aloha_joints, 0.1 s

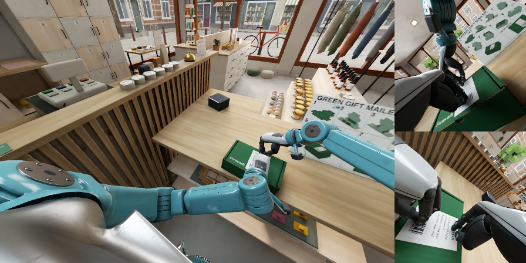R joints 89 12 -97 56 107 -45 -32, 602 1 909, 0 0 -100, 39 92 0, 0, tips 12 42 120, 26 52 126, 1 51 126. L joints 30 1 -54 106 -33 -85 55, 510 5 905, 42 5 -91, -90 -10 -42, 0, tips 15 -47 122, 22 -52 125, 5 -50 125. Torso joints 306. Base. Head 33 42. Camera 138 46 1368, 62 41 -67, 55 -84 0
[0.532, 0.023, -0.937, 1.848, -0.578, -1.491, 0.968, 0.00, 0.015, -0.047, 0.122, 0.022, -0.052, 0.125, 0.005, -0.050, 0.125, 1.560, 0.204, -1.690, 0.977, 1.868, -0.794, -0.550, 0.00, 0.012, 0.042, 0.120, 0.026, 0.052, 0.126, 0.001, 0.051, 0.126, 0.306, 0.000, 0.000, 0.000, 0.579, 0.736]

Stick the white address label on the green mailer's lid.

[0.569, 0.016, -0.899, 1.927, -0.532, -1.567, 0.884, 0.55, 0.015, -0.008, 0.125, 0.023, -0.085, 0.126, 0.005, -0.087, 0.127, 1.625, 0.253, -1.692, 1.069, 1.843, -0.813, -0.446, 0.38, 0.010, 0.017, 0.122, 0.027, 0.076, 0.129, -0.001, 0.074, 0.129, 0.306, 0.000, 0.000, 0.000, 0.578, 0.735]
